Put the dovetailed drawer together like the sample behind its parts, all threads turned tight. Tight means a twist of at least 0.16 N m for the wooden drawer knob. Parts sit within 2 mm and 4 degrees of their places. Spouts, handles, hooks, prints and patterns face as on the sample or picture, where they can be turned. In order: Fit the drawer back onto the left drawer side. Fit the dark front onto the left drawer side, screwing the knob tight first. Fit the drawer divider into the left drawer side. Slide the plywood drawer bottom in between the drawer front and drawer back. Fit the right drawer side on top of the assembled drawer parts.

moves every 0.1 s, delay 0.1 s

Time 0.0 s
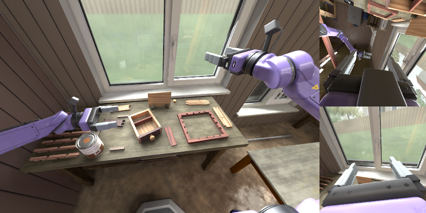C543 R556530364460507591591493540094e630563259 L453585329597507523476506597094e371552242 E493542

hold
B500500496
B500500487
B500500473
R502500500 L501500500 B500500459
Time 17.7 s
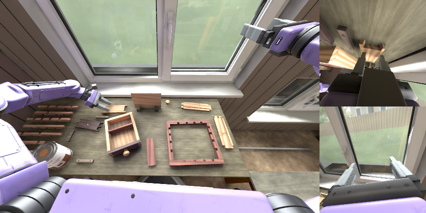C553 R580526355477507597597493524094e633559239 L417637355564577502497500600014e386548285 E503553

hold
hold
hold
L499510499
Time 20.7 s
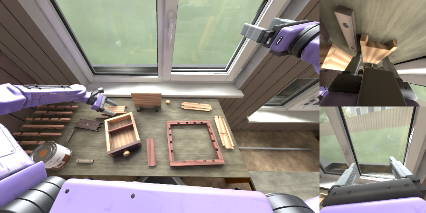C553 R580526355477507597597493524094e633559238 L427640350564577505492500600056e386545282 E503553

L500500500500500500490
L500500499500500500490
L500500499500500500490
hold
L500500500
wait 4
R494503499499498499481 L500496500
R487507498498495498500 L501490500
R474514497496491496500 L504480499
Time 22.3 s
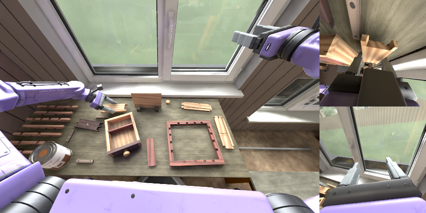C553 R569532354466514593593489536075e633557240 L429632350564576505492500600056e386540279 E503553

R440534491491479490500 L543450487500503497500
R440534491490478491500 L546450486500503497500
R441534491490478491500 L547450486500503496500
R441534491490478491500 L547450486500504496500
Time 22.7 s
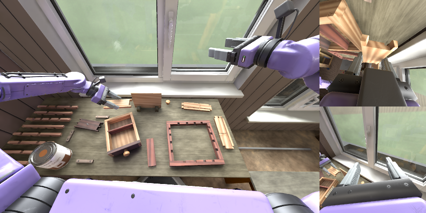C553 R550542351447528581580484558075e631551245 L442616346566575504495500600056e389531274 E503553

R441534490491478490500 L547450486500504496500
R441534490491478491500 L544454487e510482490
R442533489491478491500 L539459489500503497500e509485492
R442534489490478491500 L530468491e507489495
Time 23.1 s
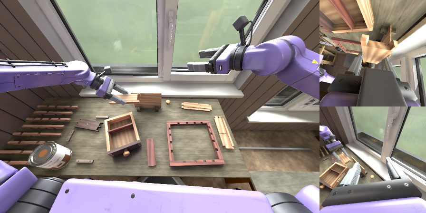C553 R529555348432543559559484579075e624543258 L459598341569572501499500600056e393522270 E503553

R442534489491478490500 L521477494
R443534490491478490500
R444534489491478491500 L505494498
R444533489490479491500
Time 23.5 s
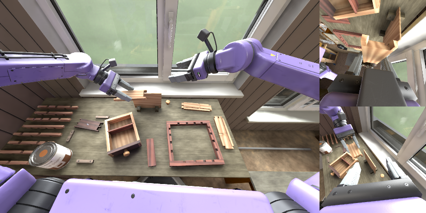C553 R512565345426555539539487591075e617540269 L465592339570571500500500600056e395520269 E503553

R445533489491479491500
R448530490491480491500
R454527491492482492500
R465520492494486494500
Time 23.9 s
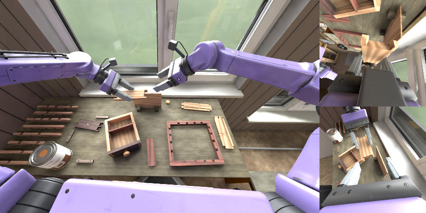C553 R494576341426566515515494599075e603540284 L466591339570571500500500600056e395520268 E503553

R476515494496490496500
R487508497
R494504499
hold
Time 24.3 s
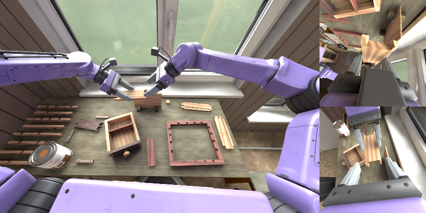C553 R485581339429571501502500600075e593542291 L466591339570571500500500600056e395520268 E503553

hold
hold
R497503500
R494506500
R489511500
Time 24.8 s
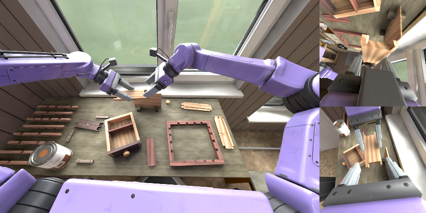C553 R484582339429571501501500600075e593542292 L466591339570571500500500600056e395520269 E503553

R485515500500499500500
R483517500
R483516500
R487513500
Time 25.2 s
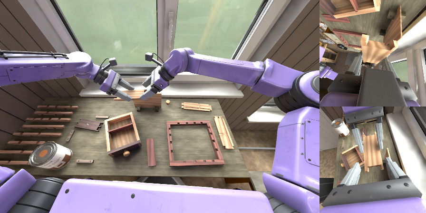C553 R479587339429571500500500600075e589543294 L466591339570571500500500600056e395520268 E503553

R491509500
hold
hold
hold
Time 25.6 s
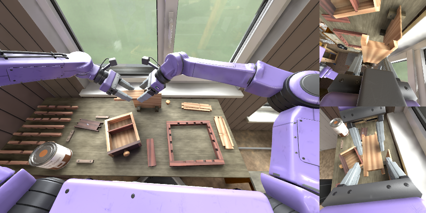C553 R476590339429571500500500600075e587545296 L466591339570571500500500600056e395520268 E503553

R500500500500500501460
R500500500500500500460
R500500500500500500460
R500499499500500500490 L500500500500500499500
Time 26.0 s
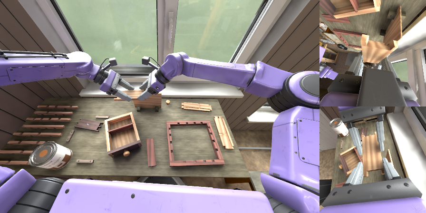C553 R476590339429571500500500600056e587545296 L466591339570571500501500600056e395520269 E503553

R500500499500500500490 L500500500
R500500499500500500490
hold
R500499500
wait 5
L500500500500500500517
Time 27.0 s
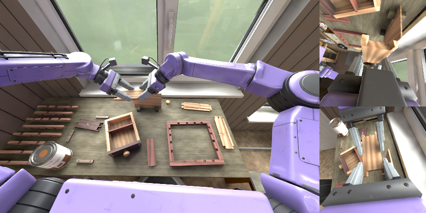C553 R476590339430571500500500600056e586545296 L466591339571571500501500600056e395520269 E503553

hold
hold
hold
L499498500
L496496500
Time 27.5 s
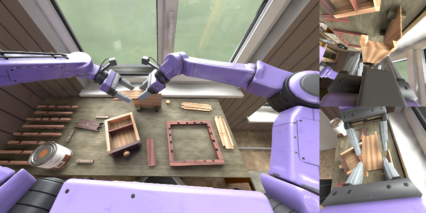C553 R476590339429571500500500600056e587545296 L466591339571571500501500600073e395520269 E503553

L492490500
L486485500
L482476500
L478468500
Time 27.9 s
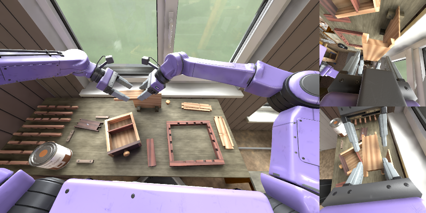C553 R476590339429571500500500600056e587545296 L463588339571571500501500600073e394520267 E503553

L476459500
L475454500
L473457500
L470469500
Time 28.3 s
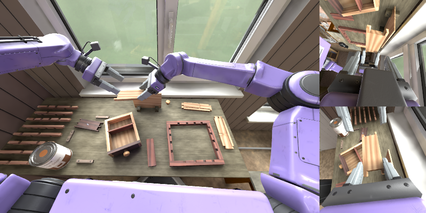C553 R476590339429571500500500600056e587545296 L455575339571571500501500600073e393518262 E503553

L469485500e490506492
L471502500
L476512500
L483517500
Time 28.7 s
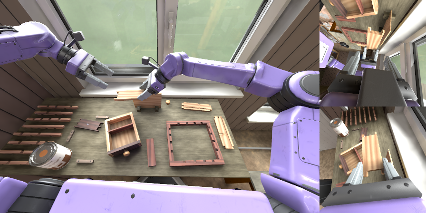C553 R476590339429571500500500600056e587545296 L445570339571571500501500600073e390519258 E503553

L491515500
hold
hold
hold
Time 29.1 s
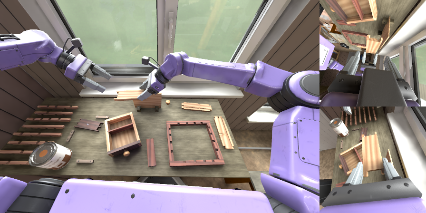C553 R476590339429571500500500600056e587545296 L442575339571571500501500600073e388521258 E503553

hold
R502500500499502501500
R504499500496504500500
R508499501493508500500
R511498501489511500500
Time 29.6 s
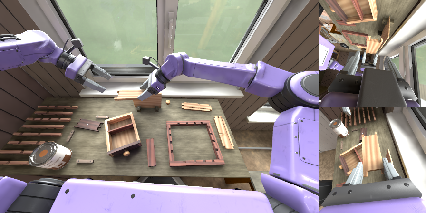C553 R477590339429571501503502600056e587545295 L442575339571571500501500600073e388521258 E503553

R514498502486514500500
R516498502485516500500
R513498502488512500500
Re503494496
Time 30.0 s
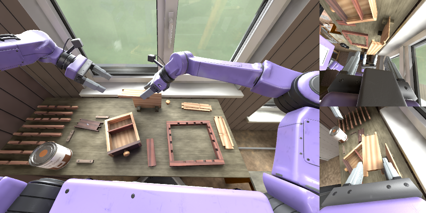C553 R481589340429571501518517597056e590544294 L442575339571571500501500600073e388521258 E503553

hold
hold
hold
hold
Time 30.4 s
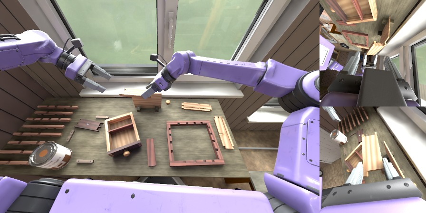C553 R482589340430571501522521595056e590542293 L442575339571571500501500600073e388521258 E503553

R508499501495506500500
R516498502489512500500
R523498503484517500500
R526498503483518500500
R528498504482518500500
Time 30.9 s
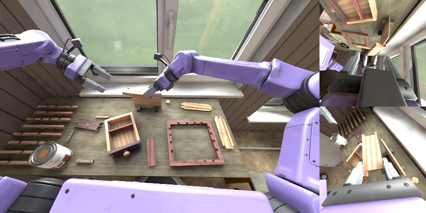C553 R486589341430571501531529591056e593541291 L442575339571571500501500600073e388521258 E503553

R529498504482518499500
R530498505482519499500
R531498504483519500500
R533500504483519500500
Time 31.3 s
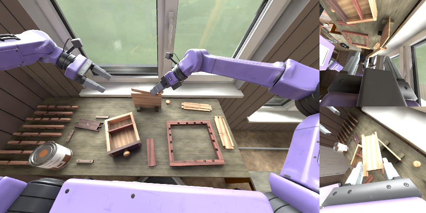C553 R495588342430572501549545575056e598540288 L442575339571571500501500600073e388521258 E503553

R534500505483519500500
R535500505483519500500
R535500505483518500500
R536500505483518500500
